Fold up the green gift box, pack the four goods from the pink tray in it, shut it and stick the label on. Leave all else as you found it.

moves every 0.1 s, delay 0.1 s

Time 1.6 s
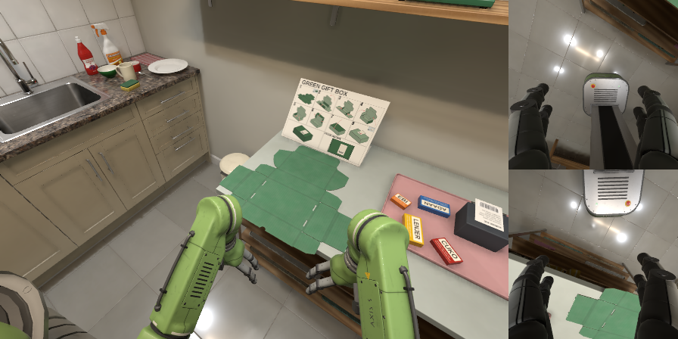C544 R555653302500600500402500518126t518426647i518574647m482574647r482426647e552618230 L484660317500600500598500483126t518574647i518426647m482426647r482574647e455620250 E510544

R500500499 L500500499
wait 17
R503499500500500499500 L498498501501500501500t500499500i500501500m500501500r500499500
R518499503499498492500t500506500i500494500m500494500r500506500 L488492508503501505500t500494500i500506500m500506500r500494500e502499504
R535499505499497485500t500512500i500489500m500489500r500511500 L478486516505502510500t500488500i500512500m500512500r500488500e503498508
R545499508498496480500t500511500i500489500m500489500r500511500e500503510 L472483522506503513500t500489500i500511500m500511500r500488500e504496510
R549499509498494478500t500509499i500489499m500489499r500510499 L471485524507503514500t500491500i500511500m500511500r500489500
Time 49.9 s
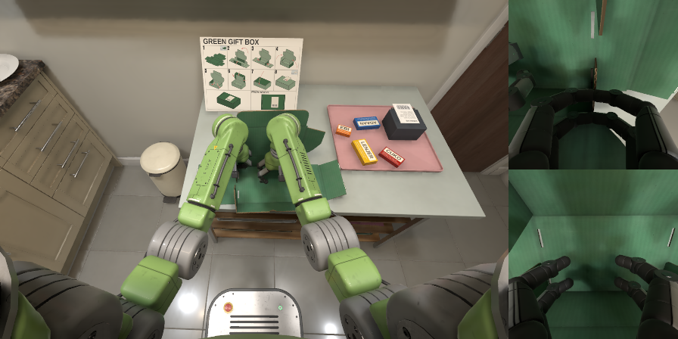C557 R522680358500600500400500495062t519461640i518539640m482539640r482461640e541623284 L486674369500597526400500497000t518505628i518495628m482494630r482504629e463622280 E500557

hold
R503494497502501500500t500503497i500496495m500496495r500504495
R507488495504501500500t500505494i500495493m500495493r500505493
R509484495506501501500i500496493m500495493r500504493
R509485495506501501500t500503496i500496494m500496494r500504494
R509485494505501500500i500496497m500495497r500504497
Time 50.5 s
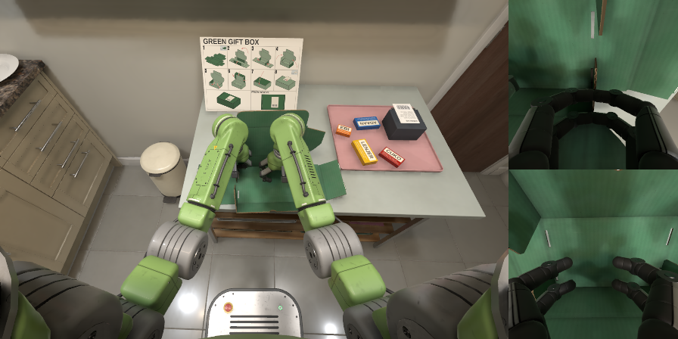C557 R524675356499600506400499497052t519466634i518533633m482533633r482466633e543625278 L486674369500597526400500497000t518505628i518495628m482494630r482504629e463622280 E500557

R510486492505501499500t500501498i500495498m500495498r500505498
R511487491505500500500t500502498i500495500r500504500
R512489489505500500500t500503498i500495500m500495500r500505500
R513491487505500500500t500504499i500495500m500495500r500505500
R514493486505500500500t500504500i500495500m500495500r500505500
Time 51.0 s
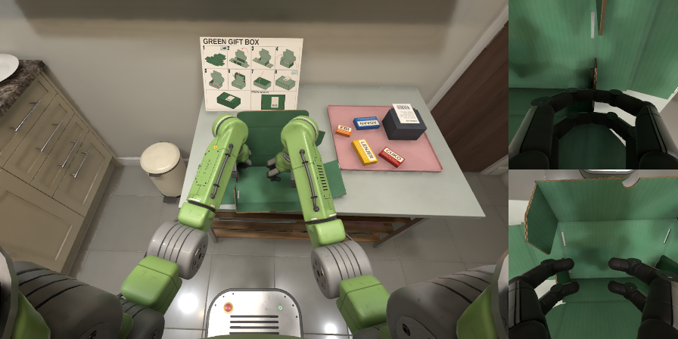C557 R530668352499599516400500498041t519469631i518526631m482527631r482473631e546627268 L486674369500597526400500497000t518505628i518495628m482494630r482504629e463622280 E500557

R515494484505500500500t500504500i500495500m500495500r500505500
R516494483505500500500t500505500i500495500m500495500r500505500
R516494482505500500500t500505500i500495500m500495500r500505500
R516494482504500499500t500504500i500495500m500495500r500505500
R514495484504500499500t500504500i500495500m500495500r500505500
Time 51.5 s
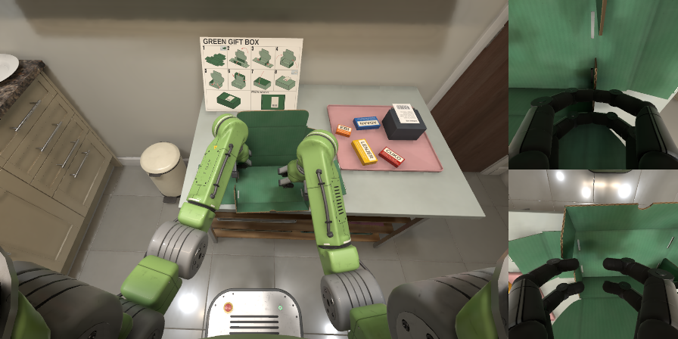C557 R538664343499597526400500497027t519476631i518519630m482519630r482480631e549629254 L486674369500597526400500497000t518505628i518495628m482494630r482504629e463622280 E500557

R512497487504500500500t500504500i500495500m500495500r500505500
R510499490503501500500t500505500i500495500m500495500r500505500
R509502493502501500500t500505500i500495500m500495500r500505500
R508505496502500500500t500505500i500495500m500495500r500505500
R507507497502500500500t500505500i500495500m500495500r500505500
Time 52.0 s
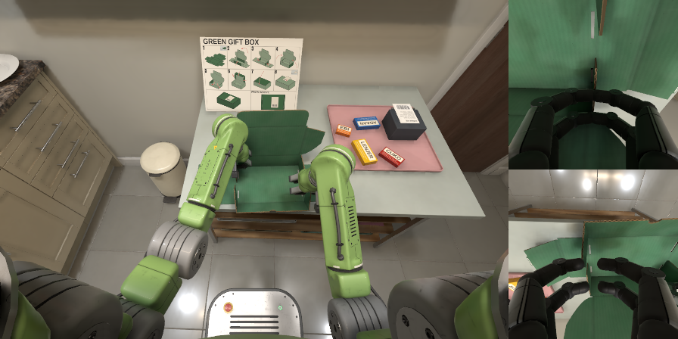C557 R544663338499595532400500498013t519483631i518512631m482512631r482488631e551631246 L486674369500597526400500497000t518505628i518495628m482494630r482504629e463622280 E500557

R506507499502500500500t500505500i500495500m500495500r500505500
R505509501t500505500i500495500m500495500r500505500
R503510504501500500500t500505500i500496500m500495500r500505500
R500511507t500505500m500497500
R499510511498500499500t500505499
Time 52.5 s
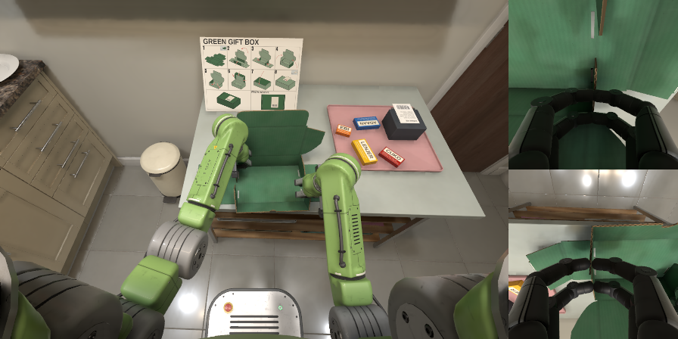C557 R547668338499594534400500498000t519491631i518505631m482506631r482493632e551633244 L486674369500597526400500497000t518505628i518495628m482494630r482504629e463622280 E500557

R499509515494500499500t500500499
R499507518491500500500t500504497i500491495m500490494r500510494
R500508519490500500500t500509494i500481487m500481486r500519486
R500509520490500500500t500510495m500481486r500519486
R500510519490500500500
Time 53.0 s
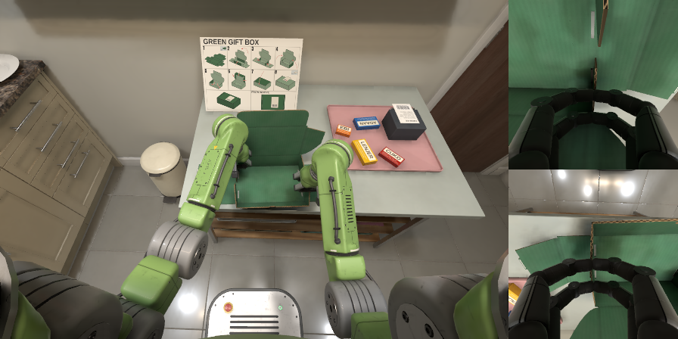C557 R547671346500597522400500498000t519494628i518505630m482505631r482495631e550630261 L486674370500596526400500497000t518505628i518495628m482494630r482504629e463622281 E500557

R499512517491500500500i500481487m500481487r500519486
R499513514492500500500t500511495m500480486
R500514512493500500500t500511494i500480486m500480485r500520485
R500514511493500499500i500480485r500521484
R500515510493500500500t500512493i500479485m500479484
